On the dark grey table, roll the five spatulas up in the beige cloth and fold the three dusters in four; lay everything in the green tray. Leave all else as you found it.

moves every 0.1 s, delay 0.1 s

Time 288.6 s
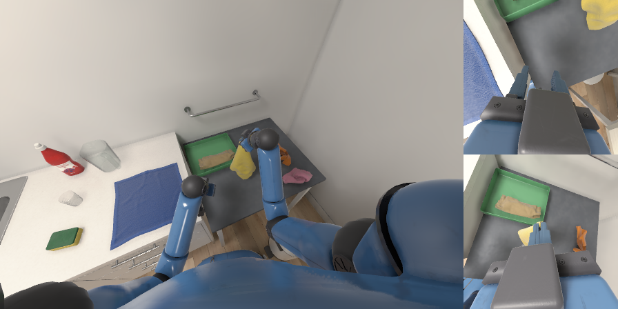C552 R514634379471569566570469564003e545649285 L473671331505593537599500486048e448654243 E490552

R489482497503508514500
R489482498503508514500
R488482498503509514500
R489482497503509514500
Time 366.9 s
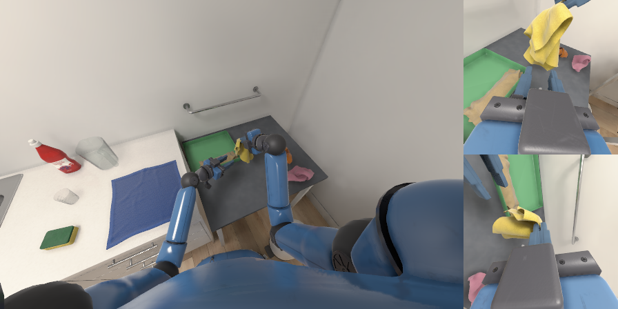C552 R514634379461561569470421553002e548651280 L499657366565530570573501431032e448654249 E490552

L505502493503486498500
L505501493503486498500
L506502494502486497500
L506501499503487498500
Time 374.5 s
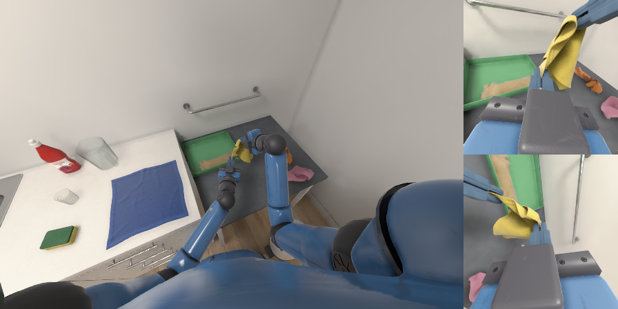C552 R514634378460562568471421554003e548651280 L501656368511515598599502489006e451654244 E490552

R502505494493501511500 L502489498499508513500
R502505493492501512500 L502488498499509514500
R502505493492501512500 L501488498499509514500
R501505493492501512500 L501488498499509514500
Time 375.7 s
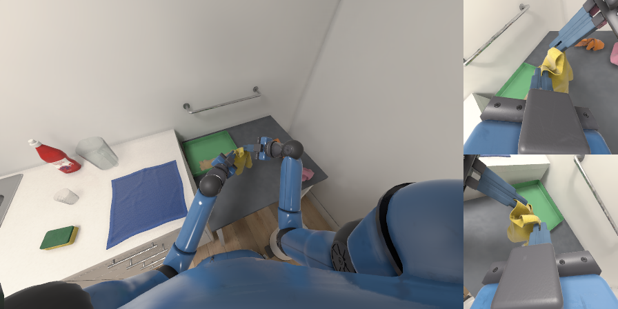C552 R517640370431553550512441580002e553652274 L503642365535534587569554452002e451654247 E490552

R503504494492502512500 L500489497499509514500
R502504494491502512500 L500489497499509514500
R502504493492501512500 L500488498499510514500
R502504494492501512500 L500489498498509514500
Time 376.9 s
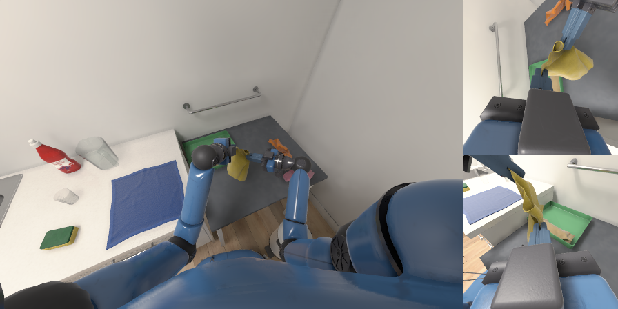C552 R520645362411524539537489592003e554654264 L503627361536563569499574433002e460647269 E490552

R502503497495501506500 L499493499500505507500
L499495499500503504500
hold
hold
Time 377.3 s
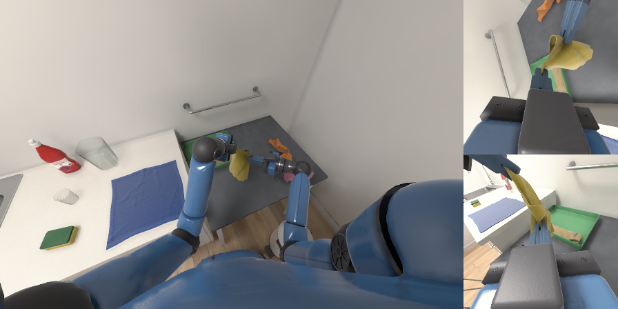C552 R521646360409517538539500592003e554654263 L503624361534568565484572433002e462645274 E490552

hold
hold
hold
hold
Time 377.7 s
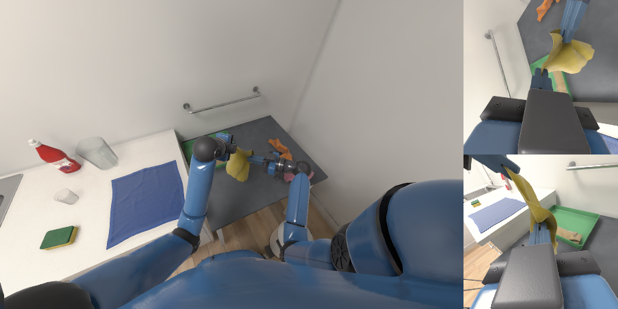C552 R521646360409517538539500592003e554654263 L503624361534568565483572433002e462644274 E490552

hold
hold
hold
hold
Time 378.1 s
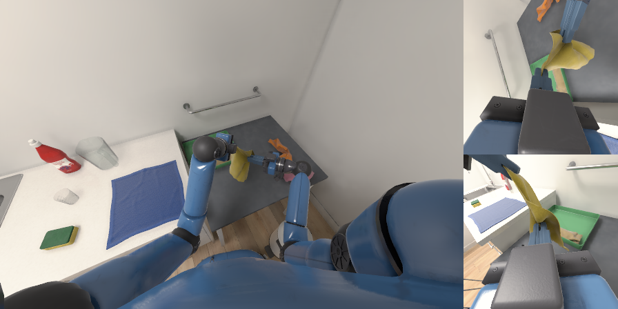C552 R521646360409517538539500592003e554654263 L503624361534568565483572433002e462644274 E490552

hold
hold
hold
hold
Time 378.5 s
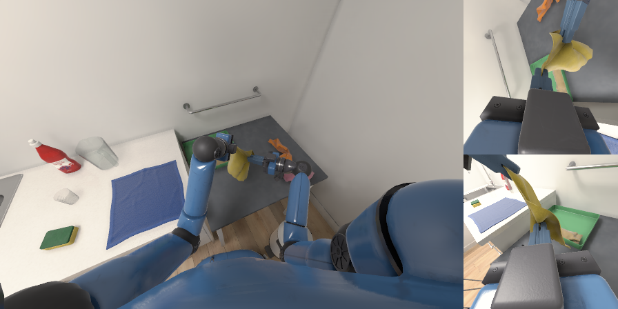C552 R521646360409517538539500592003e554654263 L503624361534568565483572433002e462644274 E490552

hold
hold
hold
hold
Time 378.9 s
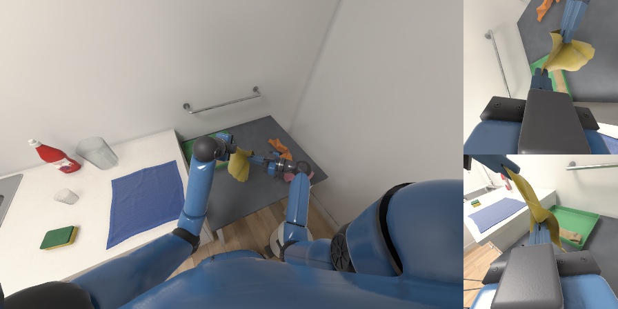C552 R521646360409517538539500592003e554654263 L503624361534568565483572433002e462644274 E490552

hold
hold
hold
hold
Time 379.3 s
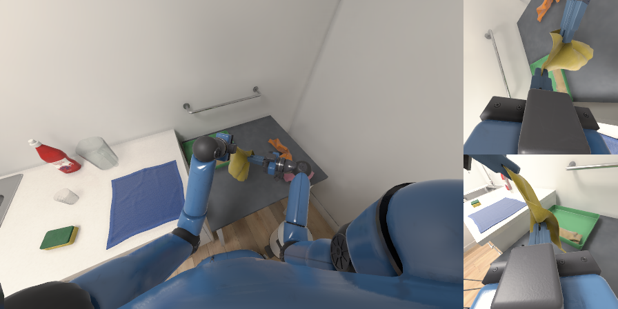C552 R521646360409517538539500592003e554654263 L503624361534568565483572433002e462644274 E490552

hold
hold
hold
hold
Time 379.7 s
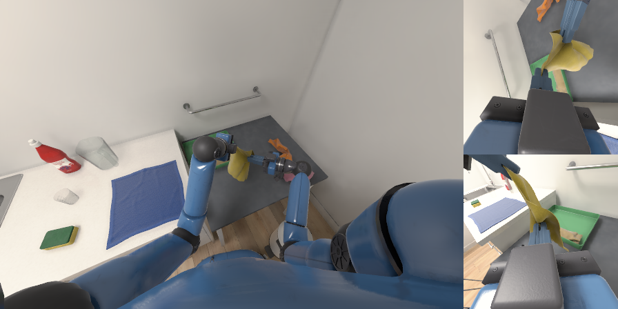C552 R521646360409517538539500592003e554654263 L503624361534568565483572433002e462644274 E490552

hold
hold
hold
hold
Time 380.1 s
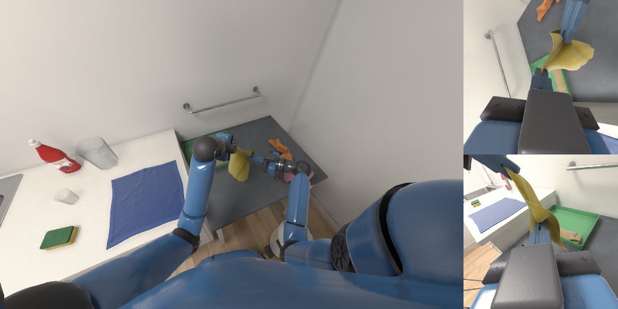C552 R521646360409517538539500592003e554654263 L503624361534568565483572433002e462644274 E490552

hold
hold
hold
hold
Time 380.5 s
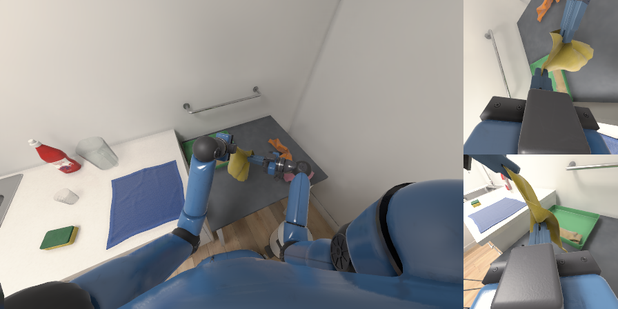C552 R521646360409517538539500592003e554654263 L503624361534568565483572433002e462644274 E490552

hold
hold
hold
hold
hold
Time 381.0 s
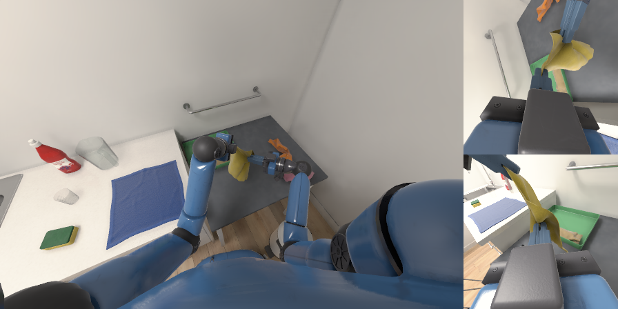C552 R521646360409517538539500592003e554654263 L503624361534568565483572433002e462644274 E490552

hold
hold
R500500500500500500500
hold
hold
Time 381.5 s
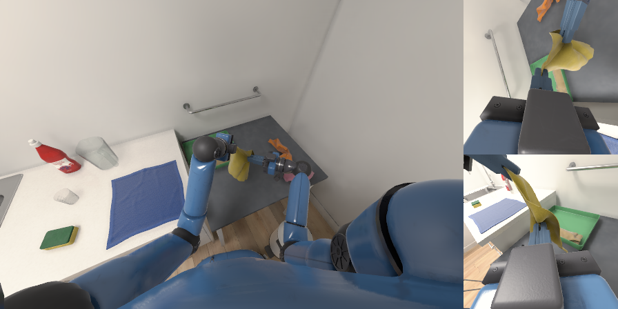C552 R520645360409516538539500592003e554654263 L503624361534568565483572433002e462644274 E490552

hold
R501501500500500499538
hold
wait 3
L500500499
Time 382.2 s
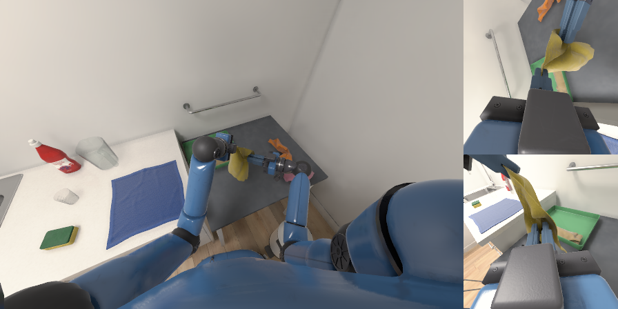C552 R521646360409516538539500592017e554654263 L502624361534568565484572433002e462644274 E490552

hold
hold
hold
hold
